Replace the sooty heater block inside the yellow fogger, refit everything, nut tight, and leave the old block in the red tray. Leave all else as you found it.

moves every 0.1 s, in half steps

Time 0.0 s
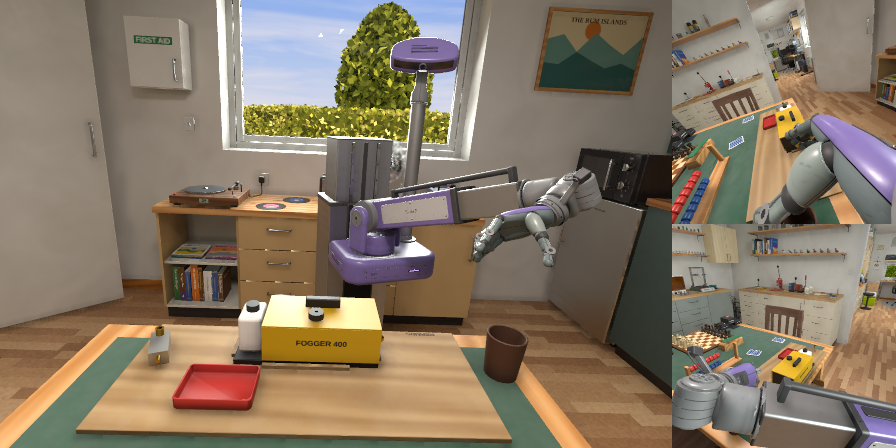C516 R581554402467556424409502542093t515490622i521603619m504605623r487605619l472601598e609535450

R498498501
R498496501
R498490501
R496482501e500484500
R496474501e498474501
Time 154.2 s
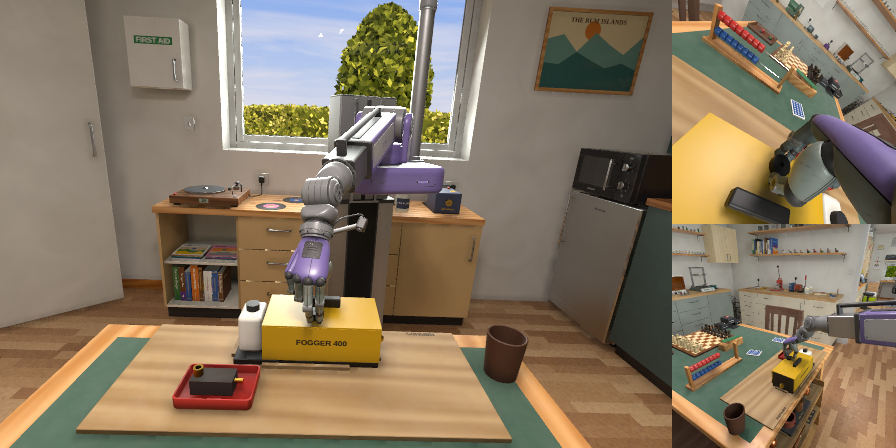C516 R493585399501600501487501401021t515529622i524564623m506565623r492528566l483531557e500529450

R501498504501596502500t502517494m499488495r500500497
R501498502501600504500
R501498502501602504500
R501498502501608504500
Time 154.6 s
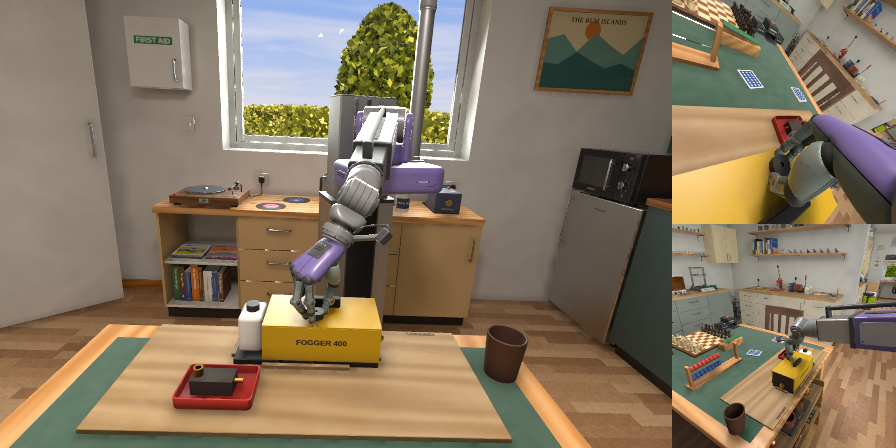C516 R493585399501600500420501440021t516529622i524564623m506565623r492528564l483531556e515529445

R501496502501612504500
R501496502501614504500
R501496502501614502500
R501496502502614501500
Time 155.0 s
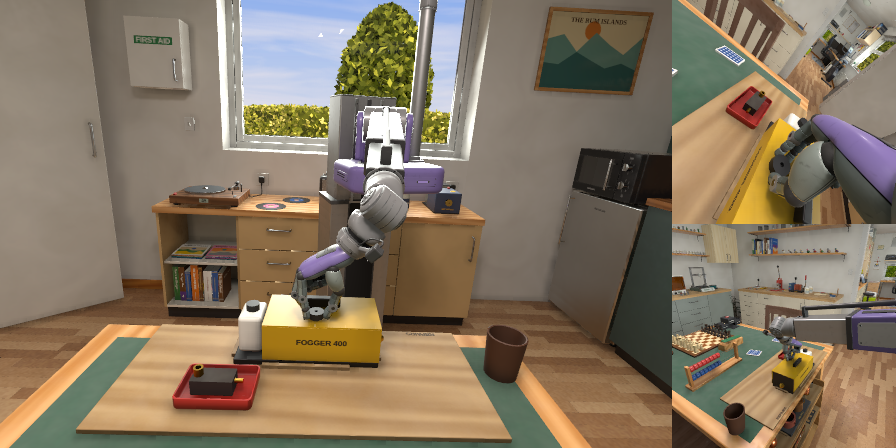C516 R493585399500600499401500516021t516528622i523564623m506565623r492528564l483531556e523529426

R501496502502616501500
R501496502502614499500
R502496501502608499500t501511497i499493499m500493498r500500499
R502496501504588499500t500502500i500499500m500499500r500500499
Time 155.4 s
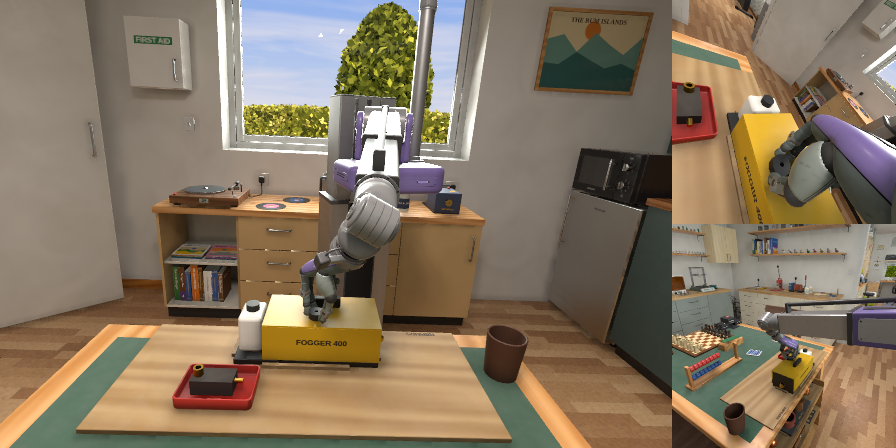C516 R493585399499600499441500581022t516528622i524565623m506565623r492528564l483531556e517530406

R501496502504562499500t500499500i500501500m500501500r499500500l500500499
R501498502r499500500l500500499
R501498502502496499500t500499499m500501499r500500499l500500501
R501498502500466500500i500501500r501500500l500500501
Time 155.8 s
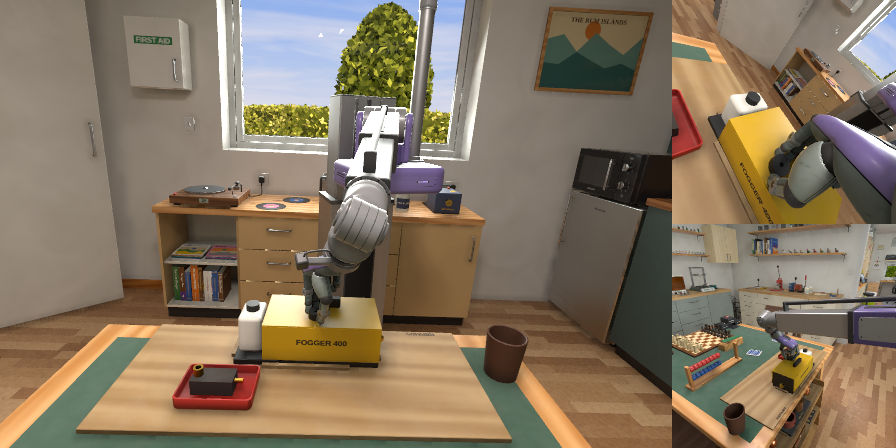C516 R493585399500600500452500588025t516526622i524566623m506567623r492528564l483531556e513530401

R501498502500438500500t500496500i500505500m500504500
R501498502500412500500t500492500i500512499m500508500r500501505l500499505
R501498502500394500500t499491500i500510499m500509500r499501506l500500509
R501498502500388500500t499495500i500506499m500506500l500500506
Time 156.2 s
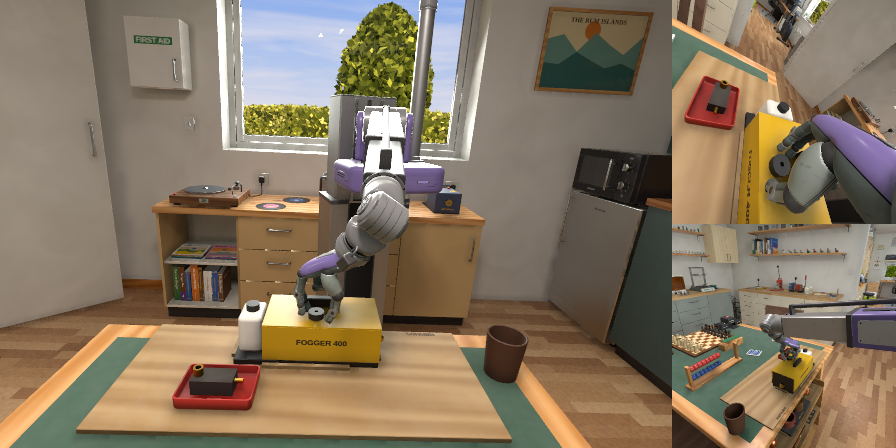C516 R493585399500600501409500542042t515519622i524576623m506575623r492529570l482530562e521530413

R501498502500386500500t499499500i500501500r499502508l500501508
R501496502498386501500l500501506
R501496502498386501500r500502506l500501506
R501498502498386501500r500501503l500501502
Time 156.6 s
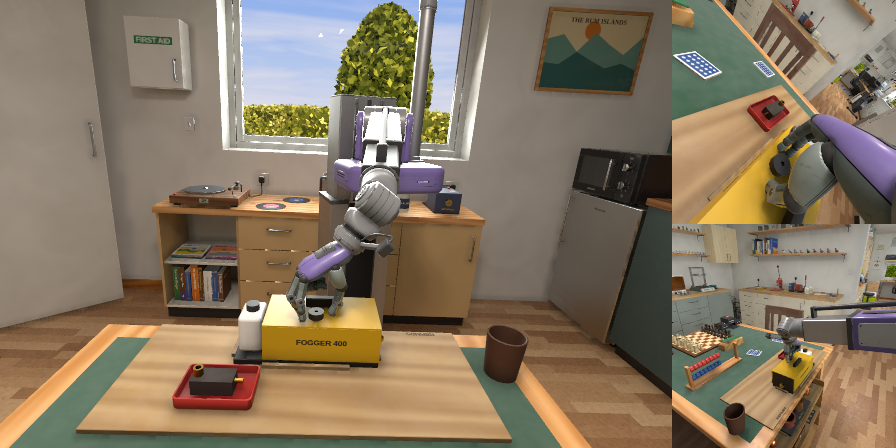C516 R493585399500600501407501464043t515519622i524576623m506576623r492531577l482531569e522529434

R499498502498388501500l500501502
R499496502498394501500l500501502
R499496502498398499500
R498498501498404499500
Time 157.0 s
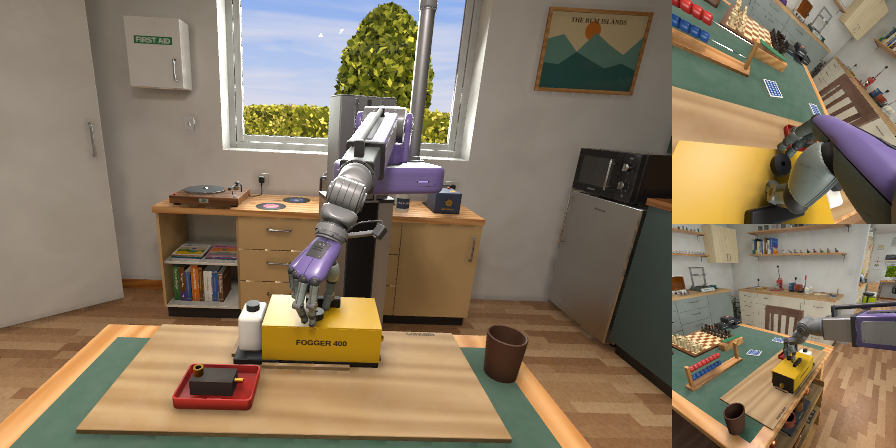C516 R493585400500600502455502410043t515519622i524576623m506576623r492531578l482532570e511529448

R498498501498404499500
R498498501498402499500
R498498501498396499500
R498498499499392498500
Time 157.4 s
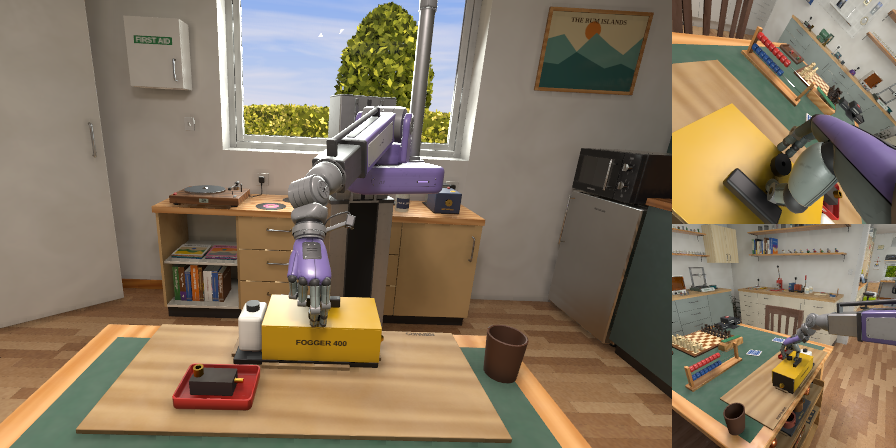C516 R493586400499600501524501403042t515519622i524576623m506576623r492532578l482532570e495529449

R498496499499388498500
R499496498499386498500
R500498500499386498500
R500498500501384498500t500503500i500497500m500496500
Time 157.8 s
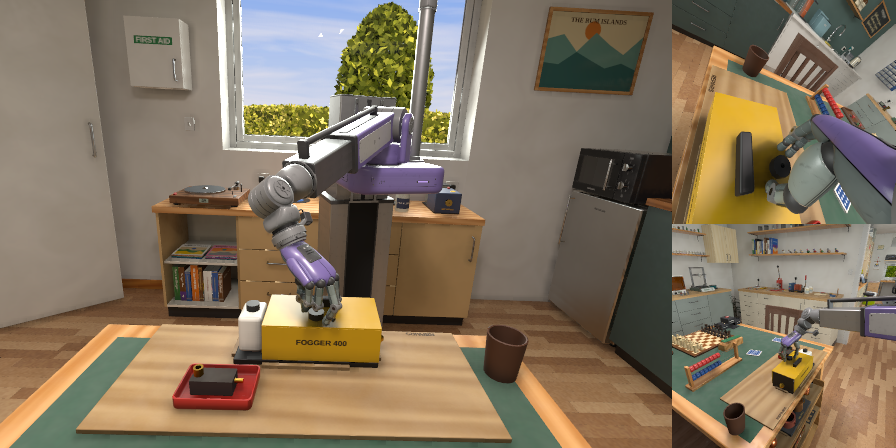C516 R493585399498600500586501449042t515519622i524576623m506576623r492532578l482532570e480529435

R498498501501386498500t500504500i500496500m500495500
R498498501501386498500t500504500i500495500m500495500
R498498501504388499500t500504500i500496500m500495500
R500498500504396499500t500503500i500496500m500495500
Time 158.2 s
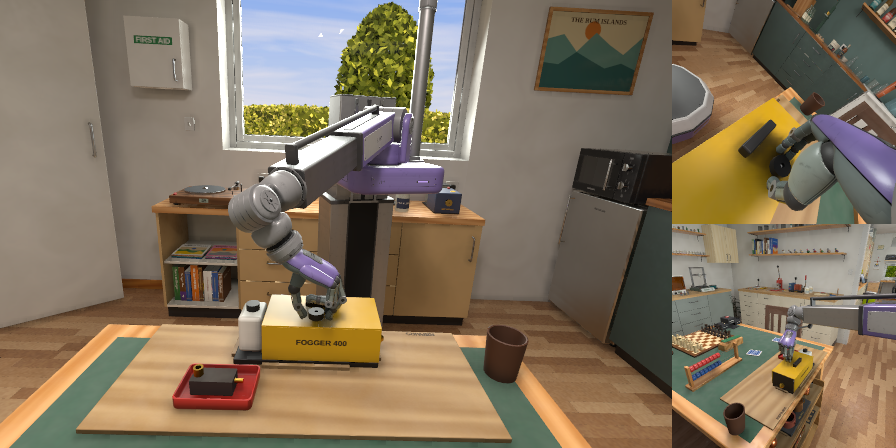C516 R493585400499600500597501526032t515524622i524571623m506570623r492532578l482532570e476530414

R500498500502416499500t500503500i500496500m500495500
R500496500502442499500t500504500i500496500m500495500
R500496500t500504500i500496500m500495500
Rt500499500i500495500m500497500
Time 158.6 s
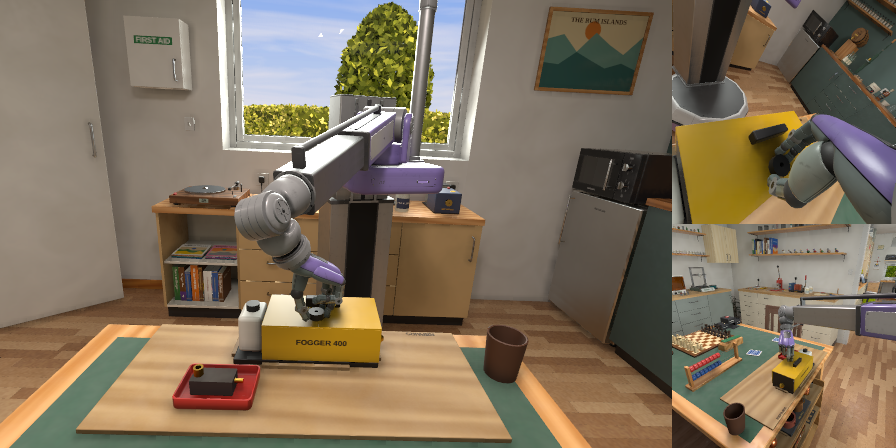C516 R493585399500600500582500557025t515526622i524566623m506565624r492532578l482532570e481530404

Ri500495500m500500499
R501498502500500500500
R500500500500512500500t500509498i499497499m500494498r500499498l501500499
R498500501500536500500t501514497i499495499m500491498r500499496l501499496
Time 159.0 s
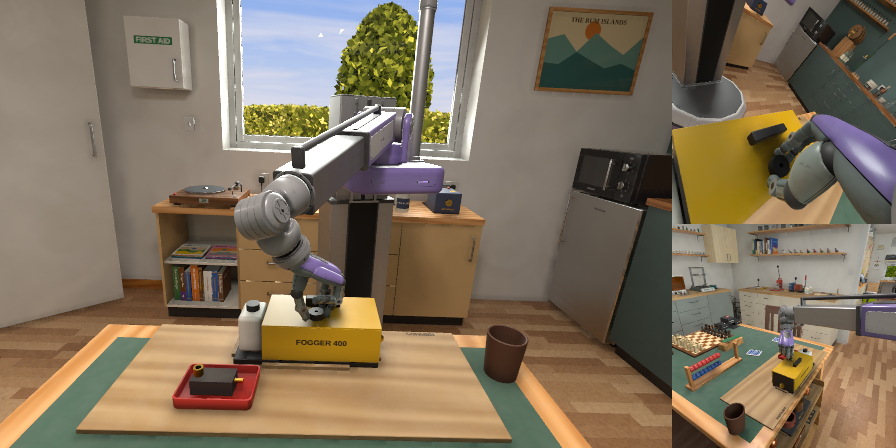C516 R493585399500600501586500552023t515526622i524564623m506564623r492531578l482532570e481530404

R499498502500564500500t500509498i499497499m500494499l502499496
R501498502498590501500t501508498i499495499m500494498r500499496l502499496
R501500502498604501500t501509498m500493498r500499496l502499496
R501498502498610501500t502510497i499494498m500492497r500499496l501499496
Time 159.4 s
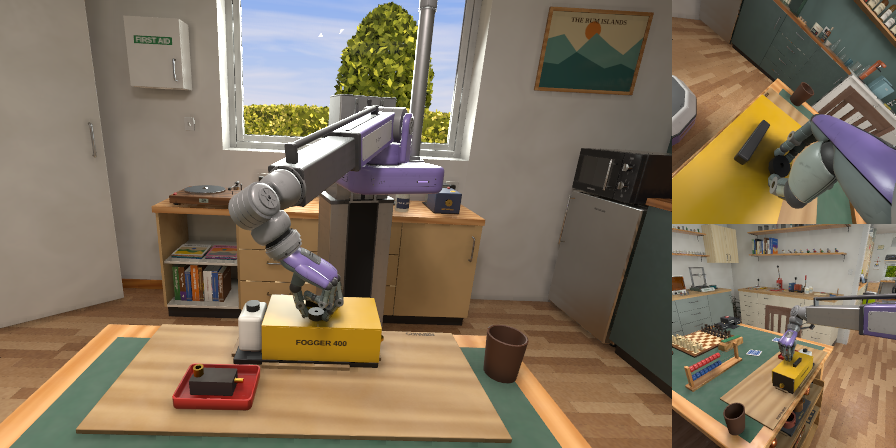C516 R493585399499600501600501500022t515527622i524564623m506564623r492530574l483531565e476530418

R499498502498610501500t502512497r500499496l501499496
R499498502498612501500t502513496i499494498m499491496r500499496l501500496
R499498502498614501500t502514496r500499496
R499498502498612501500r500499496l500500498
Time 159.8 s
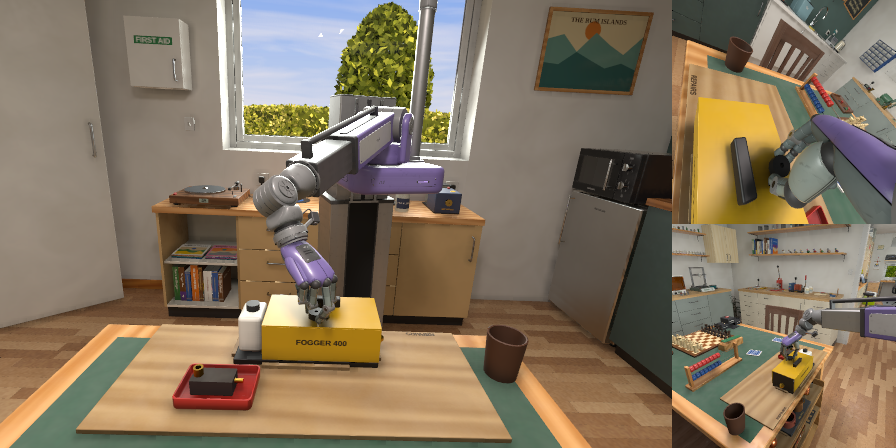C516 R493585399500600501563501423022t515527622i524564622m506564623r492529569l484530559e481529438

R499498502498612501500m500491497r500499496l500500498
R499498504499612502500
R501498504499608502500t502512497i499493499r500500496l500501499
R501498502497602503500
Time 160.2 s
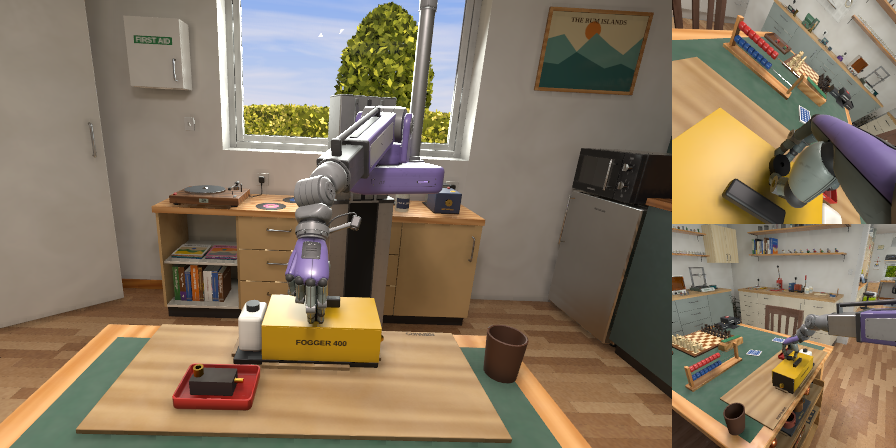C516 R493585399501600501491501400022t514528622i524564623m506565623r492528566l483531557e497529449

R501498502497594503500
R501498502499580502500
R501498502499560502500
R499498502501534502500t505512496m499488495r500501498
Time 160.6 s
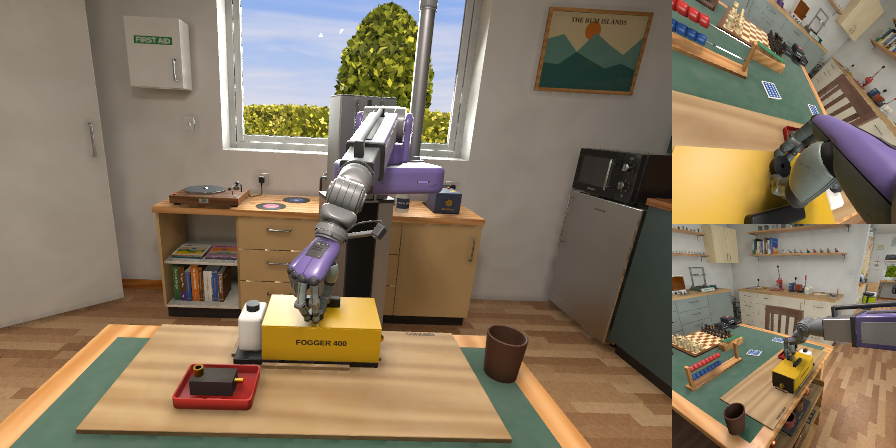C516 R493585399500600500444500417021t513528622i524563623m507566624r492528565l483531557e510529448

hold
hold
R499498504501502502500
R499498504501508502500t507522492i498491497m499484493l501500502
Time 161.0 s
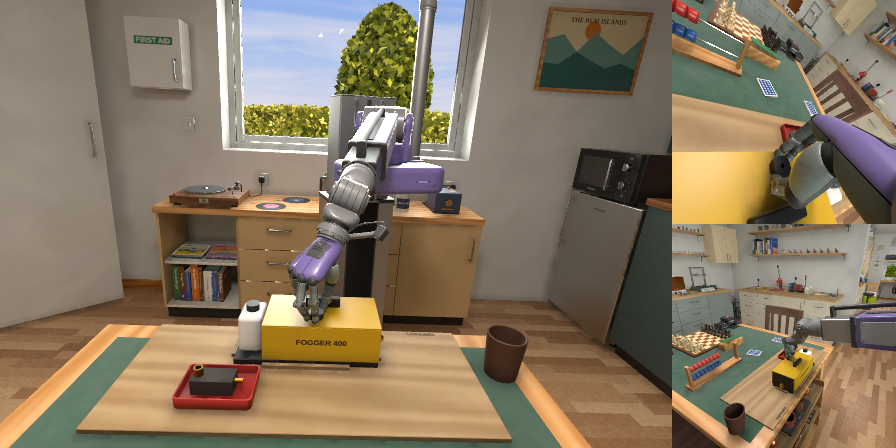C516 R493585399500600500442500419021t513528621i524562623m506565623r492529564l483531557e512529447

R499498504500526500500t509533485i497484495m499478489
R499498504500544500500t509534484i497483495m499477489l500500501
R499498504500556500500m498476488
R501498504501554502500
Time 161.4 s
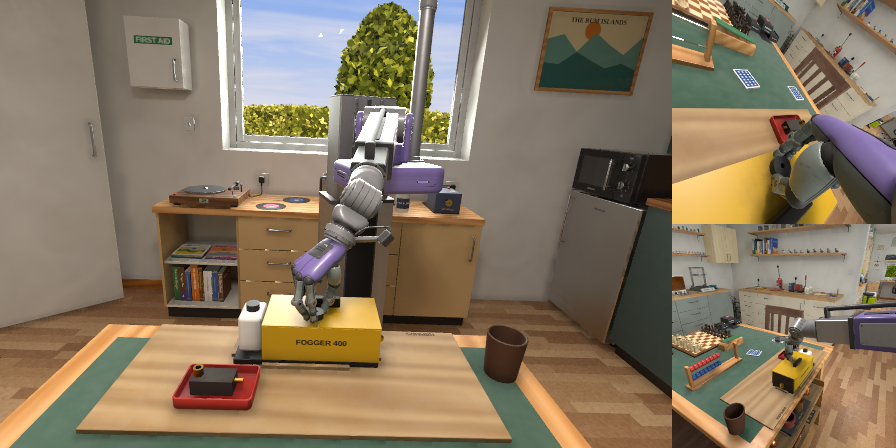C516 R493585399500600500420500440019t512529621i525561623m505565623r493529564l483531557e516529444

R499498504501536502500t511534483l501500500
Rt511533484i496483494m503481490
hold
R499496502502502499500
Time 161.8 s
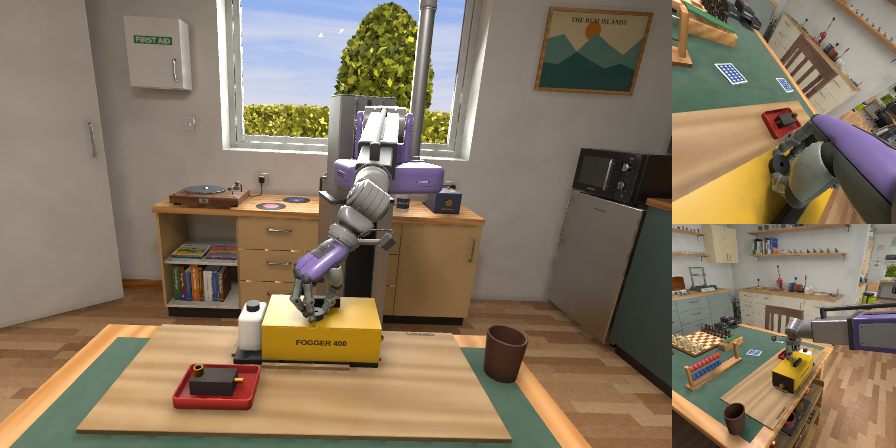C516 R493585399499600500414499449018t514530621i527562623m506563623r493529564l483531557e519529441

Ri494481493m500480490
hold
R502498499
R504498499500502500500
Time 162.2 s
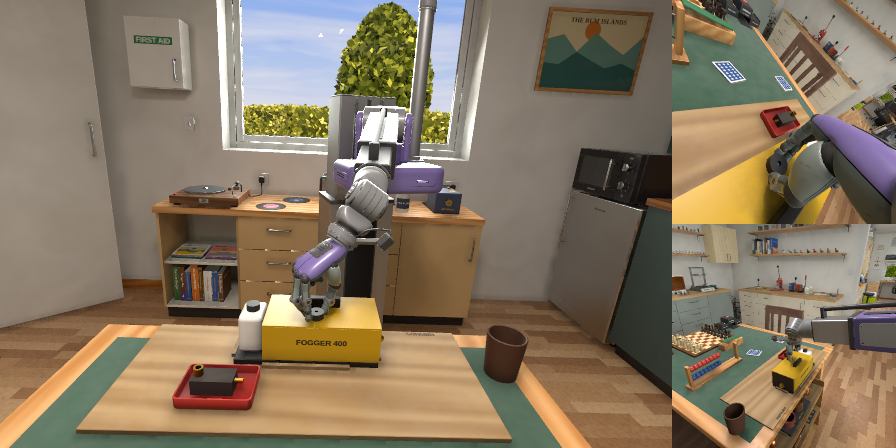C516 R492585400499600501414500449020t516529621i524564623m510562622r493529564l483531557e519529441

R505498496500506500500
R505498496500524500500
R505498496498544501500
R505498496498554501500t509533484m495480489
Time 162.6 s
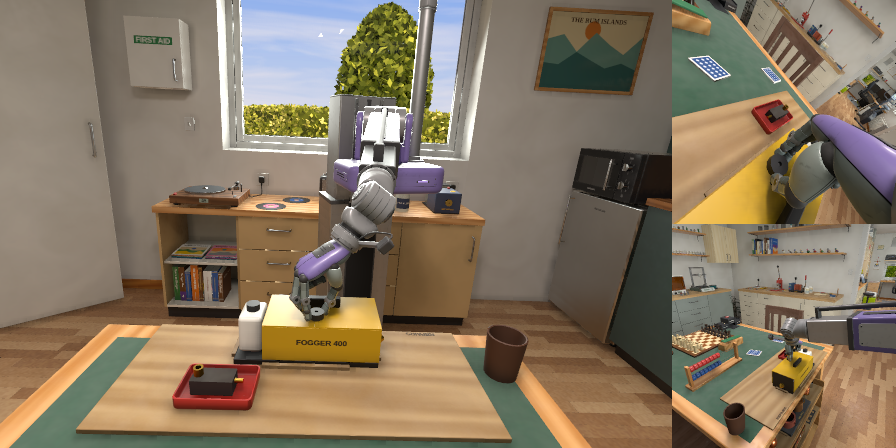C516 R492585400499600500405499469019t512529621i524564623m510563623r493529564l483531557e521529437

R505498496500552500500
R504496499500534500500t514533483m495478488
R504496499500514500500
Rt518533483m496477488
